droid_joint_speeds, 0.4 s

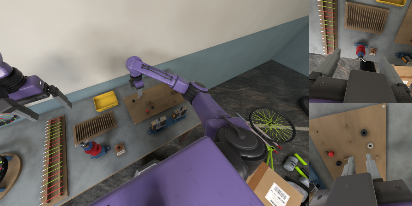R joints 67 28 119 80 -65 -130 0, 573 -149 94, -2 1 -100, 100 3 -2, 29. L joints 161 35 36 107 -11 -96 69, 443 201 312, 0 0 -100, 0 -100 0, 94. Torso joints 741. Base. Head -27 55. Camera 115 -33 619, 52 -26 -82, -45 -89 0

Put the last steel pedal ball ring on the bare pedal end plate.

[-0.14, -0.14, 0.03, -0.29, -0.37, 0.29, -0.34, 0.69, 0.00, 0.00, 0.00, 0.00, 0.00, 0.00, 0.00, 0.00, 0.001, 0.000, 0.000, 0.000, 0.00, 0.00]
